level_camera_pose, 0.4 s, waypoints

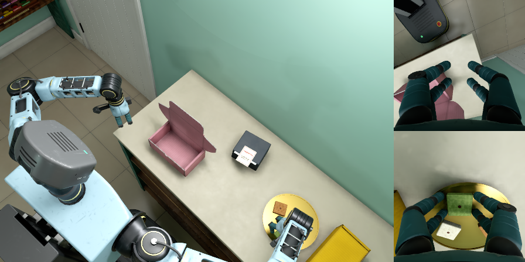R 327 1249 215, 0 100 -1, -63 1 78, 51, tips 18 -34 131, 19 33 131, -19 32 131, -19 -32 131. L -285 1121 642, 1 100 -1, -37 1 93, 29, tips 19 22 131, 19 -23 131, -19 -23 131, -19 23 131. Base. Camera 1270, 0 89 46, 100 -1 0
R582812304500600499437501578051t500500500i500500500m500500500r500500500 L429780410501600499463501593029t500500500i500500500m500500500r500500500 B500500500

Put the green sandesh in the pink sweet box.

R582812304500600500437500578043t500506500i500497500m500497500r500502500 L429780411501600499463501593030m500501499
